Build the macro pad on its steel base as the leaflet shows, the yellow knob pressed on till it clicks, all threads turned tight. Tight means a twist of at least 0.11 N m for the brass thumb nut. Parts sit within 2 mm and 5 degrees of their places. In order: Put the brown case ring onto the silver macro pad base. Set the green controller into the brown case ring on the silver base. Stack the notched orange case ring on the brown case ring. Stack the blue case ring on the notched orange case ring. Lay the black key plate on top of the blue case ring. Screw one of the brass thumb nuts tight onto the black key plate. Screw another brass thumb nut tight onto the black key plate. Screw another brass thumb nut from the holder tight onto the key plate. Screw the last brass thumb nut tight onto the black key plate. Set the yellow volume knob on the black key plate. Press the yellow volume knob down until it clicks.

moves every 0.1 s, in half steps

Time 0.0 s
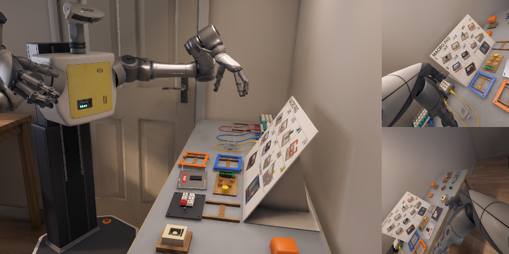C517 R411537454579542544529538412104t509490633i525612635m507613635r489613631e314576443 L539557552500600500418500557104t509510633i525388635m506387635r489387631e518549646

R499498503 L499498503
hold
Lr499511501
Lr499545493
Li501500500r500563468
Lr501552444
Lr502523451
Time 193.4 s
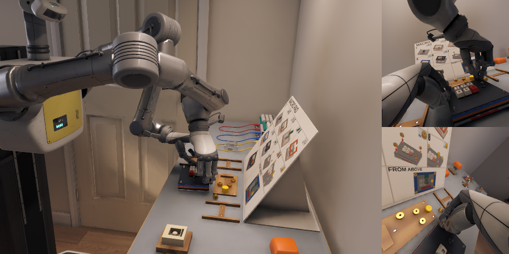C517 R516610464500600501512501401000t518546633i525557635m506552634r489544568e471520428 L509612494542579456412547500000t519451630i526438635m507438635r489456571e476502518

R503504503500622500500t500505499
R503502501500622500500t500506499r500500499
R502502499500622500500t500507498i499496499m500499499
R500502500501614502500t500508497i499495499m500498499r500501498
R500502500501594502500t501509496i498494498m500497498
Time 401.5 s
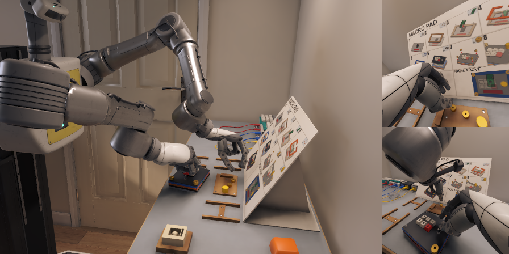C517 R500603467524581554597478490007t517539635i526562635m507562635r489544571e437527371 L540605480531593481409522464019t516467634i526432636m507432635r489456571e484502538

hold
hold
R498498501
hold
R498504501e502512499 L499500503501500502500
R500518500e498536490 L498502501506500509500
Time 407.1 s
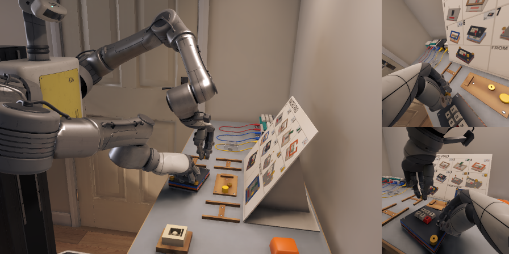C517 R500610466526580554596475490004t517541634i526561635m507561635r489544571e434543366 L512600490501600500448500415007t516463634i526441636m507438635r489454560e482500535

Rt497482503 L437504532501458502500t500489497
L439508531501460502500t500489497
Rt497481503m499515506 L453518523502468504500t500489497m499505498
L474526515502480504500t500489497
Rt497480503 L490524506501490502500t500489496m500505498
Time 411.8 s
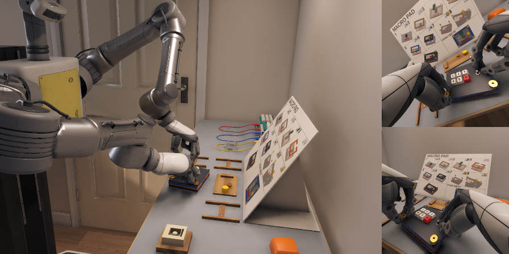C517 R499610466526580554596476490007t517539633i526561635m507562635r489544571e435543366 L498610496500600500400499491010t516464634i526439636m506436635r489454560e480493548

Rm500521507 L503502501500380500500t499503500i500496500m500496500
Rt496477503 L503502501502380499500t500503500m500497500
L502502499503380501500m500499500r500500501
L504502500501382502500t500499500i500497500r500502505
L504502500500382500500t500499500r500501506
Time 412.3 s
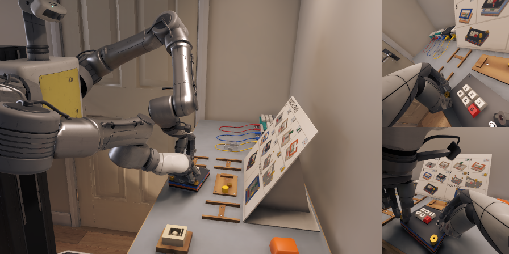C517 R499610466526580554596476490007t517539633i526561635m507562635r489544571e435543366 L498610496500600500459500409017t516467634i526434636m506434635r489455562e483503535

L505502502500380500500i499502499r500502509e521550498
Rt496478504 L503502503498380501500t500497500i499506499m500504500
L503502503498382501500t501496500i500506500m500505500
L504502505501398502500t501496500m500505500
Rm500520506 L505502502499422503500t501496500i500498500m501500500
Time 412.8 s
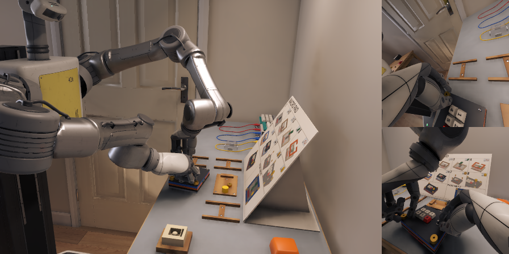C517 R499610466526580554597476490006t517540634i526561635m507563636r489544571e434543366 L499610496501600500555500417010t516463634i526439636m506437636r489457571e489514539

Rt496477503 L503502501498468501500t500499500i499501500m500502499
L503502501498520501500t501491497i499506498m500507497r500499498e495492489
L502500499500568500500t502483494i498511497m499511495r500500497
L500500500500598500500t502479492i498511496m499513494r500500497
Rm499519506 L500500500500614500500t502480492r500500497
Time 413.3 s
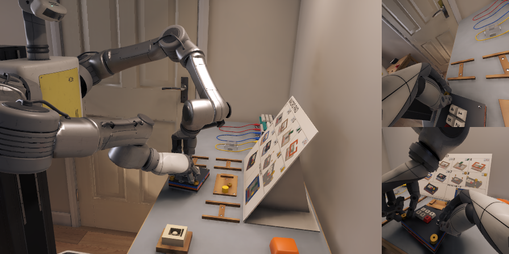C517 R499610466525580554597476490006t517541634i526561635m507563636r489544571e434543366 L499610496500600499534499406006t517461634i525441635m506438635r489457568e488512537

Rm499518506 L500500500500618500500t502479492i498510496r500500497e476454477
L500500500500620500500t502479492r500500497
Rt496476503 L498500501500620500500t502479492r500500497
L499500503500620500500t502479492r500499497e481448516
Rm500517506 L499500503499622498500t502479492r500499497
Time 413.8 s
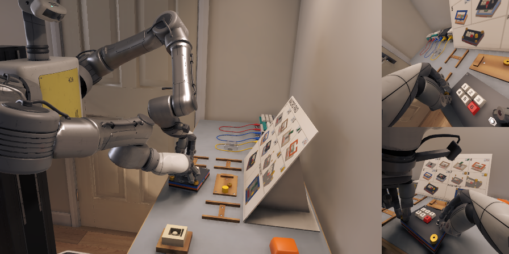C517 R499610466525580554597476490006t517540634i526561635m507563636r489544571e434543366 L498610495499600500436499423005t517461634i526441635m506438635r489456563e482500537

L500500504499620498500t501479492
L500500504500618500500t501479492r500499498
L500500504500620500500t501479492e493470574
L500500504500620500500t501479492r500498499
Rm499516506 L500500506500604500500t501479492
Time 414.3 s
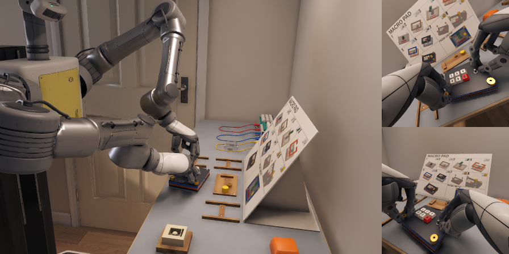C517 R499610466526580554597476490006t517540634i526561635m507563636r489544571e435543366 L498610496499600501401499517005t517461634i526441635m506438635r489454561e480491552

L500500506500580500500t501481493i498508497m500510496e494488561
L502500506498532501500t500491497i499504498m500505498
L502500504498482501500t500501500i500501500m500500499r500501500
Rm499515506 L503500501500434500500i500500499m500500499e506510457
L503500501500402500500t500501500i499500500m500500499
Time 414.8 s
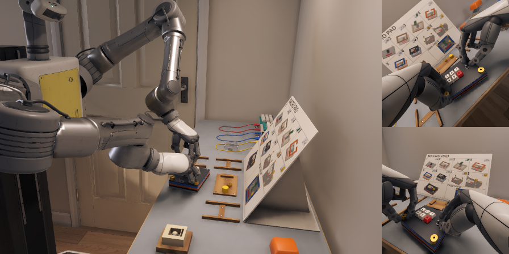C517 R499610466526580554597476490006t517540634i526561635m507563636r489544571e434543366 L498610496499600500405499530009t516463634i526440635m506436635r489454560e480491556

L503502501500384500500i499499500m500499500e504522414
L503502501500380500500t500501500i499499500m500499500
L502502499502382499500t500503499i500498499m500497500
Rm499514505 L503502501503382501500i500498499
L504502500501382502500t500502500i500498499e511542459
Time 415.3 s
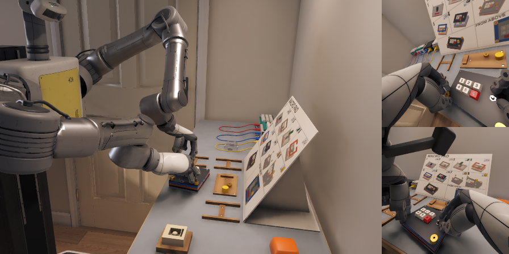C517 R499610466526580554597476490006t517540634i526561635m507563636r489544571e435543366 L498610496500600500426500433014t516466633i526437635m506434635r489454560e482499538

L504502500501382502500t500499500i500499500
L504502500500384500500i500498500r500501503
L505502502500384500500t500501501i500498501m501500500r500502511
Rm499513505 L506502504498382501500t500499501i500502501m501503500
L506502504498382501500t500497501m500504501e523544530
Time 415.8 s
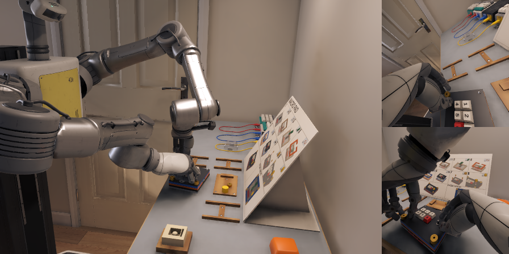C517 R499610466526580554597476490006t517540634i526561635m507563636r489544571e435543366 L498609496500600500521500402016t516466634i526434635m507434635r490457570e487511536

L506502504498400501500t501495500i500505500m500505500
L503502503498422501500t501495500i500506500m500502500
L503502503498470501500t500499500i500506500m500500499
Rm499512505 L503502501498520501500t500497499i499502499m500503499
L502502499500568500500t501488496i498504498m499508497r500500498
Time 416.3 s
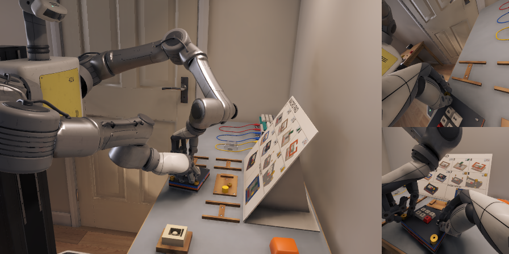C517 R499610466526580554597476490006t517540634i526561635m507563636r489544571e434543366 L499610496500600499562499422009t516463635i526440636m507436636r489456571e489516541

L500502500500598500500t502480492i498508496m499511495r500500497
L500502500500616500500t502477491i498511495m499512494r500500497e476454467
L500500500500620500500t502478492m500511495r500500497
L498500501500622500500t502478491r500500497
Rm499511505 L499500503500622500500t502478492i498508497r500500497
